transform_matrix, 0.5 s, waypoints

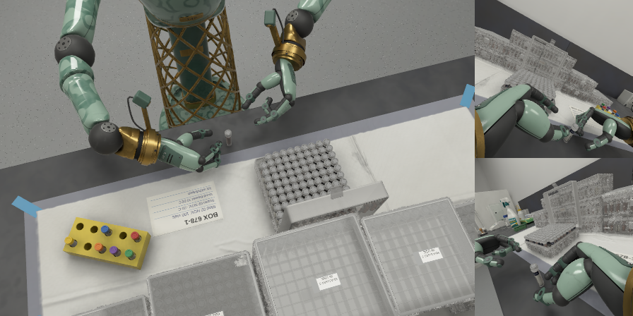R 529 -28 24, -35 79 -50, 91 41 0, 16, tips 14 8 104, 15 38 104, 4 36 95. L 501 50 62, 29 -91 -31, -95 -31 0, 17, tips 12 -19 105, 13 -59 106, 5 -36 63. Camera 891 -72 705, -43 10 -90, 26 97 -2
right matrix: -0.202 0.913 -0.353 0.529 0.457 0.407 0.791 -0.028 0.866 -0.002 -0.500 0.024; gripper: 0.016; thumb: 0.014 0.008 0.104; index: 0.015 0.038 0.104; middle: 0.004 0.036 0.095
left matrix: 0.094 -0.952 0.293 0.501 -0.293 -0.307 -0.905 0.050 0.951 -0.001 -0.308 0.062; gripper: 0.017; thumb: 0.012 -0.019 0.105; index: 0.013 -0.059 0.106; middle: 0.005 -0.036 0.063

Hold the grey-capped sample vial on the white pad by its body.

right matrix: -0.237 0.913 -0.333 0.535 0.531 0.409 0.742 -0.019 0.814 -0.002 -0.582 0.021
left matrix: 0.093 -0.952 0.293 0.500 -0.293 -0.307 -0.906 0.050 0.952 -0.001 -0.307 0.062; gripper: 0.016; thumb: 0.012 -0.018 0.105; middle: 0.005 -0.037 0.063
